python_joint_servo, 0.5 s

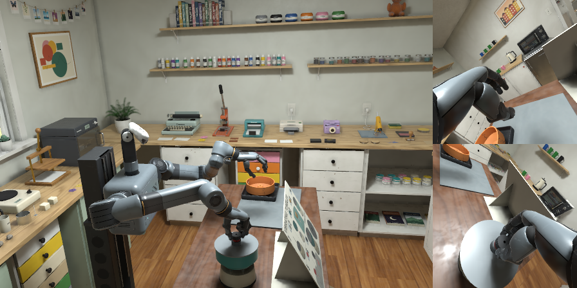R joints 120 100 -106 114 117 -55 -5, 551 -291 192, -1 1 -100, 80 60 -1, 28, tips 17 24 123, 25 68 125, 6 67 124, -13 42 57. L joints 51 48 -28 122 19 -99 59, 618 185 244, 44 10 -89, -87 -20 -45, 44, tips 16 -17 123, 26 -77 125, 6 -77 125, -15 -77 121. Torso joints 543. Base. Camera 687 -1488 943, -15 94 -31, 99 14 -5
right.servo_j([2.094, 1.752, -1.854, 1.990, 2.045, -0.965, -0.090])
right.gripper.move(0.028)
right.move_thumb(0.017, 0.024, 0.123)
right.move_index(0.025, 0.068, 0.125)
right.move_middle(0.006, 0.067, 0.124)
right.move_ring(-0.013, 0.042, 0.057)
left.servo_j([0.896, 0.830, -0.482, 2.127, 0.329, -1.731, 1.023])
left.gripper.move(0.044)
left.move_thumb(0.016, -0.017, 0.123)
left.move_index(0.026, -0.077, 0.125)
left.move_middle(0.006, -0.077, 0.125)
left.move_ring(-0.015, -0.077, 0.121)
torso.move(0.543)
base.move(0.000, 0.000, 0.000)

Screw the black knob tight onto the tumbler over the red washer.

right.servo_j([2.198, 1.705, -1.981, 2.228, 1.371, -1.232, 1.297])
right.gripper.move(0.013)
right.move_thumb(0.018, 0.033, 0.122)
right.move_index(0.025, 0.063, 0.124)
right.move_middle(0.006, 0.063, 0.122)
right.move_ring(-0.013, 0.041, 0.058)
left.servo_j([0.898, 0.829, -0.484, 2.128, 0.329, -1.732, 1.024])
left.move_index(0.027, -0.077, 0.125)
base.move(0.000, 0.000, -0.001)
